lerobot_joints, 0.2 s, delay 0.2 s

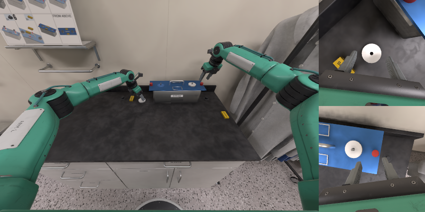R joints 98 34 -91 56 93 -78 3, 826 -314 187, 30 10 -95, 33 -94 0, 50. L joints 87 25 -93 61 94 -66 -16, 803 148 45, 22 -26 -94, -77 -64 0, 72. Torso joints 587. Base. Head 0 41. Camera 141 0 536, 75 0 -66, 0 -100 0
{"right_j1.pos": 98.2, "right_j2.pos": 33.7, "right_j3.pos": -91.2, "right_j4.pos": 55.8, "right_j5.pos": 92.6, "right_j6.pos": -78.0, "right_j7.pos": 3.0, "right_grip.pos": 46, "left_j1.pos": 86.8, "left_j2.pos": 25.0, "left_j3.pos": -92.6, "left_j4.pos": 60.6, "left_j5.pos": 94.4, "left_j6.pos": -65.6, "left_j7.pos": -16.0, "left_grip.pos": 65, "t1.pos": 587.2, "forward.pos": 0.0, "left.pos": 0.0, "turn_left.pos": 0.0, "pan.pos": 0.1, "tilt.pos": 41.3}

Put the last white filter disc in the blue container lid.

{"right_j1.pos": 94.5, "right_j2.pos": 42.0, "right_j3.pos": -86.9, "right_j4.pos": 60.5, "right_j5.pos": 95.1, "right_j6.pos": -73.7, "right_j7.pos": -13.8, "right_grip.pos": 43, "left_j1.pos": 86.2, "left_j2.pos": 24.2, "left_j3.pos": -92.5, "left_j4.pos": 59.4, "left_j5.pos": 94.2, "left_j6.pos": -65.2, "left_j7.pos": -16.4, "left_grip.pos": 65, "t1.pos": 587.2, "forward.pos": 0.0, "left.pos": 0.0, "turn_left.pos": 0.0, "pan.pos": 0.1, "tilt.pos": 41.3}
